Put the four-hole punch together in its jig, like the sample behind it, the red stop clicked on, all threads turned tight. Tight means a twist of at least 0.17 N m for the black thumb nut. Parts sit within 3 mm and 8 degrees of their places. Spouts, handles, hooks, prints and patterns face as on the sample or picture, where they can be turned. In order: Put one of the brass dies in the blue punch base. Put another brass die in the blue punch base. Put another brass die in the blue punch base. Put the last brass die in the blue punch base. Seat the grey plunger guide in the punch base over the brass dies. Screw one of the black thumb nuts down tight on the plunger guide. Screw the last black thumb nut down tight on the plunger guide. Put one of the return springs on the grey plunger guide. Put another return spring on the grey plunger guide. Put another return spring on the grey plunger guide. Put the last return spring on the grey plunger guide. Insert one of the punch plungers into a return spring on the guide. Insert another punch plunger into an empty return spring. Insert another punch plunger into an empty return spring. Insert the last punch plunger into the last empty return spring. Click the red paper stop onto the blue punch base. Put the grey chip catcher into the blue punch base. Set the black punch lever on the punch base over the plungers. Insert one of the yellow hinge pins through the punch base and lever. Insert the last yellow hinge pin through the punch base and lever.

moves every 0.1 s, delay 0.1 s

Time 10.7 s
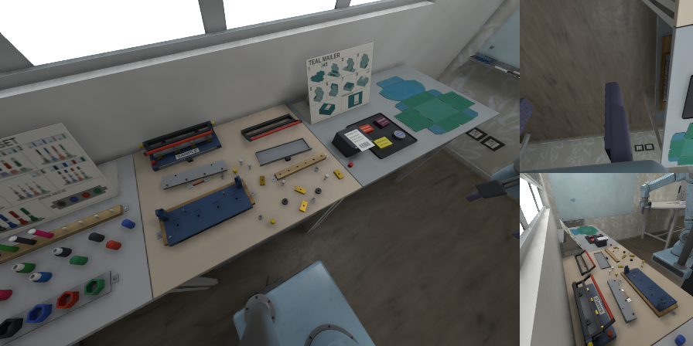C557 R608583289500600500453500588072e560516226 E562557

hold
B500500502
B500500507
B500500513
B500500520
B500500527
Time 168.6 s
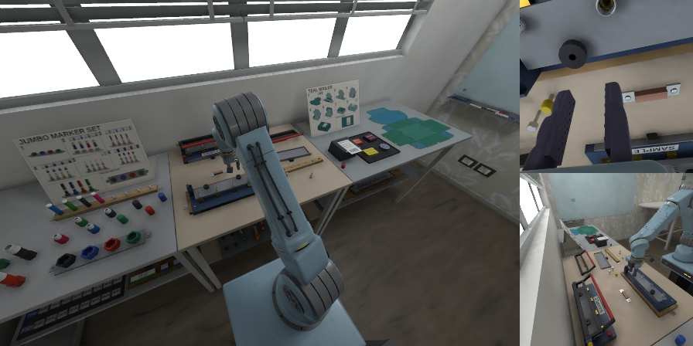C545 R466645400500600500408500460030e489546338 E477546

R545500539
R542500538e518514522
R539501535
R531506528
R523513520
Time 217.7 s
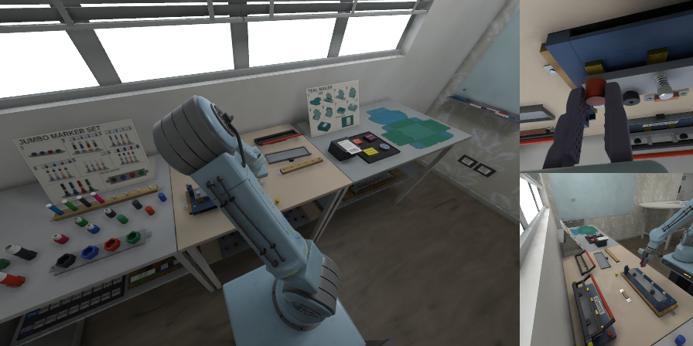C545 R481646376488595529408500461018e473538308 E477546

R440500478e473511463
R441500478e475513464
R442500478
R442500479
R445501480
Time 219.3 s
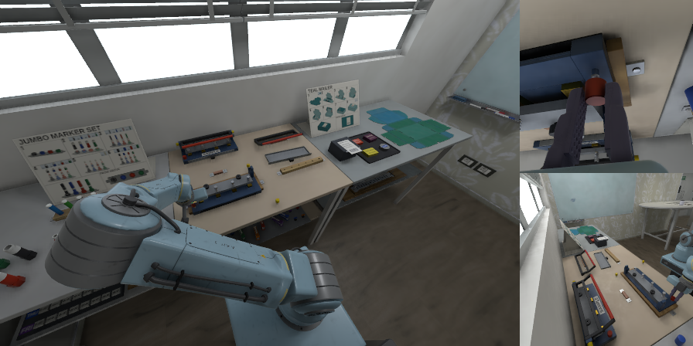C545 R425655355488595529408500461018e447557278 E477546

R500505500499500500500
R501505500
R501506501
R500507501
R500508500
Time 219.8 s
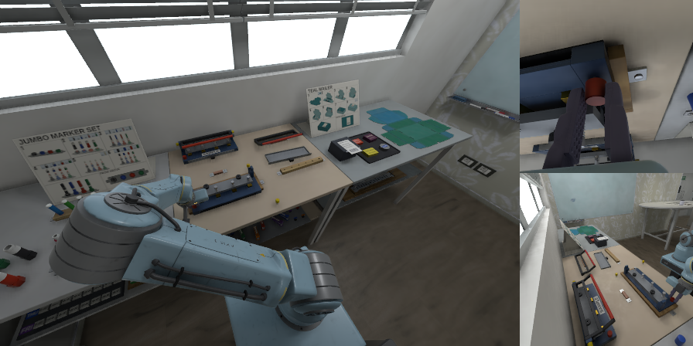C545 R425658355488595528408500461018e446558280 E477546

R500507500
R500509500
R500511500
hold
hold
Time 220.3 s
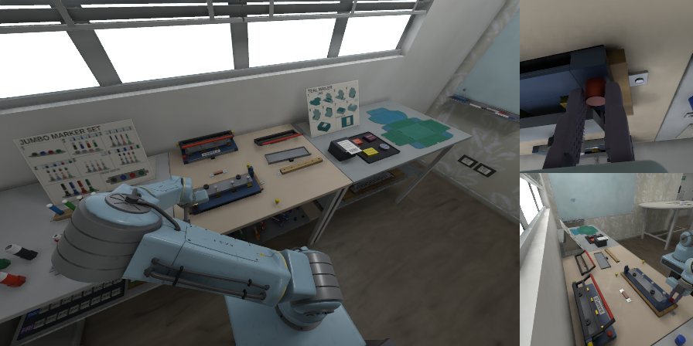C545 R425659356488595529408500461018e445559281 E477546

R500508500
R500504500
R500501500
R500499500
R500498500
hold
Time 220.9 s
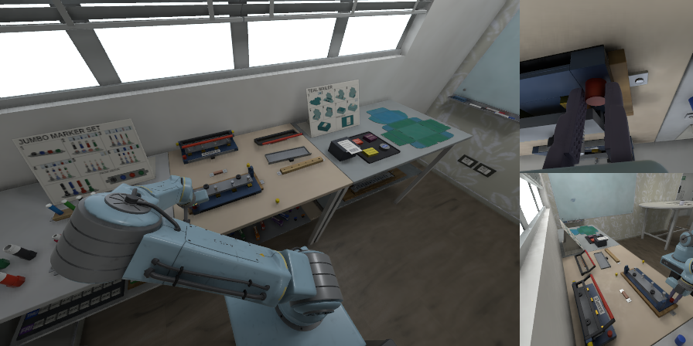C545 R425659355488595528408500461018e446558280 E477546

hold
R500499500
R500499500500500500510
R500500500500500500509
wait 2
R500498500
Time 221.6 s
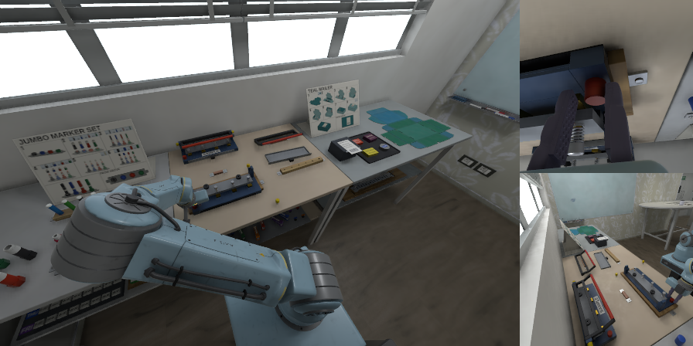C545 R425659355488595528408500461027e446558280 E477546

R500490500
R500481500
R502471501
R507465504499500500510
R520471514498500499500
